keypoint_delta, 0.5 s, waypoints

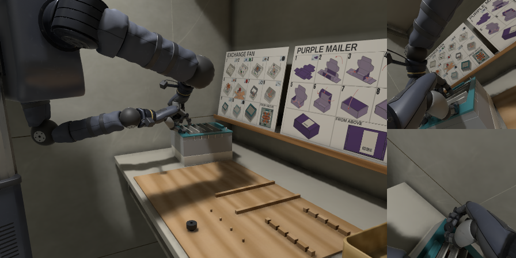R -84 248 1259, 1 100 0, -51 0 86, 20, tips 15 29 124, 24 64 126, 6 64 125, -10 40 66, -21 39 60. L -36 244 1133, 63 69 36, -59 73 -35, 11, tips 15 -29 124, 15 -66 125, 6 -44 74, -10 -40 66, -21 -40 59. Base. Camera 1189, -1 22 98, 100 3 0

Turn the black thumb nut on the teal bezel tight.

R500502500479499513521499485t504535484i497481493m499483492r500500497l501500497 L501508501485516493510488507t498520502i500500500m500500500r500500500l500500500
